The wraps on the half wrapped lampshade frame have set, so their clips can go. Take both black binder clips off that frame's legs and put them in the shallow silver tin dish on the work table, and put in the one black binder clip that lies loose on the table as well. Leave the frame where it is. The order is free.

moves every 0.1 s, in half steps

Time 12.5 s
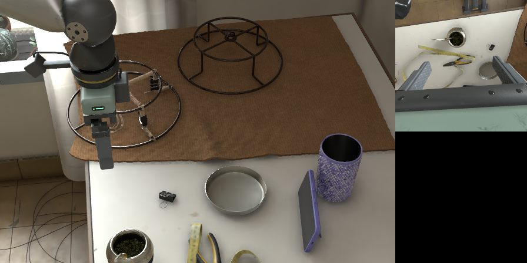C543 R466686436500600499487501599110e379619461

hold
R500504508500502500500
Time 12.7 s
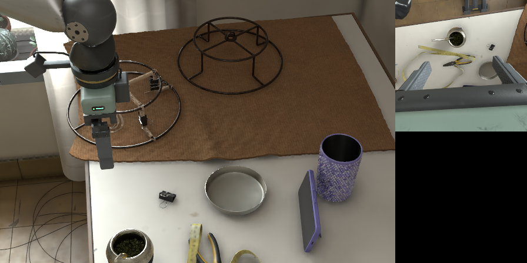C543 R466686437500600499487501599110e380619461

R500510521500506500493
R503522543500514500500
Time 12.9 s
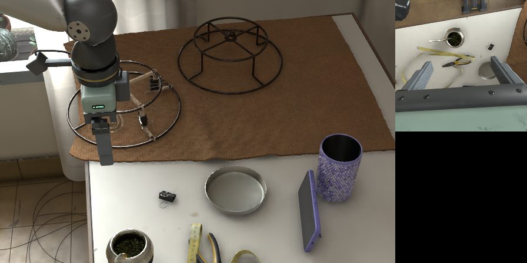C543 R466688440500600499491501600103e379619462

R505536566500524500493
R506546583500530500500
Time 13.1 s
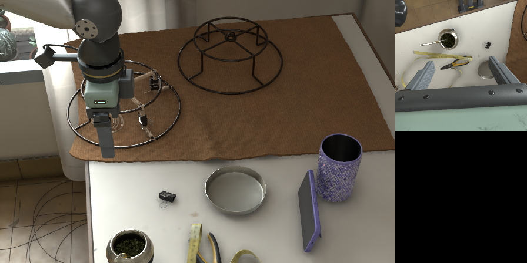C543 R467692448500600499501501600096e379619463

R505548592500530500494
R507550594500530500500
